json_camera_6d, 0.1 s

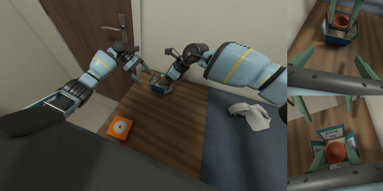R 108 -85 534, -42 35 84, 47 -70 53, 52. L 6 -119 579, 70 66 27, -47 71 -53, 110. Base. Camera 446, 0 -61 -80
{"right": {"position": [0.108, -0.085, 0.534], "rotation": [-0.773, -0.621, -0.126, 0.474, -0.699, 0.535], "gripper": 0.052}, "left": {"position": [0.006, -0.119, 0.579], "rotation": [0.538, -0.249, -0.805, -0.466, 0.709, -0.530], "gripper": 0.110}, "base": [0.000, 0.000, 0.000]}

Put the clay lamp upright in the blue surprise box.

{"right": {"position": [0.104, -0.072, 0.555], "rotation": [-0.776, -0.617, -0.131, 0.468, -0.703, 0.536], "gripper": 0.048}, "left": {"position": [0.006, -0.119, 0.579], "rotation": [0.538, -0.249, -0.805, -0.465, 0.709, -0.530], "gripper": 0.110}, "base": [0.000, 0.000, 0.000]}
